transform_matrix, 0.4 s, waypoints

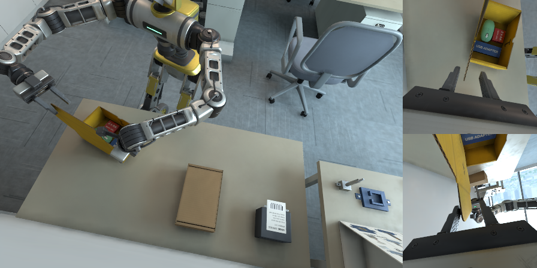R 570 -79 280, 4 90 -43, -100 1 -6, 45. L 572 165 189, 4 -42 -91, -100 -5 -3, 45. Base. Camera 727 512 916, -45 -16 -88, -49 87 9
right matrix: 0.048 -0.998 0.036 0.570 -0.428 0.012 0.904 -0.079 -0.903 -0.059 -0.426 0.280; gripper: 0.045
left matrix: 0.032 -0.999 0.044 0.572 -0.907 -0.047 -0.420 0.165 0.421 -0.026 -0.907 0.189; gripper: 0.045
base: 0.000 0.000 0.000

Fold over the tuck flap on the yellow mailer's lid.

right matrix: 0.048 -0.998 0.036 0.570 -0.428 0.012 0.904 -0.079 -0.903 -0.059 -0.427 0.280
left matrix: 0.033 -0.999 0.040 0.573 -0.907 -0.047 -0.420 0.165 0.421 -0.022 -0.907 0.189
